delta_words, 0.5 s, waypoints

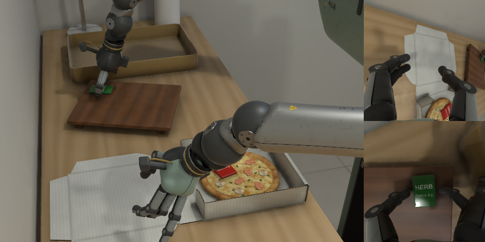R -260 746 1296, -33 94 4, 7 -2 100, 58, tips 0 -38 136, 23 102 129, 0 38 139, -23 101 131. L -74 650 713, -61 74 30, -8 -43 90, 59, tips 0 40 145, 23 -38 146, 0 -37 146, -23 -103 129. Base. Camera 791, -1 56 83, 100 1 0

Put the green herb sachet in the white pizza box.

R down 4 away 1 tipaway 0 close 14t500509494i500500501m500492492r500502498 L down 1 open 1t500500500i500500500m500499500r500500500 B500500500
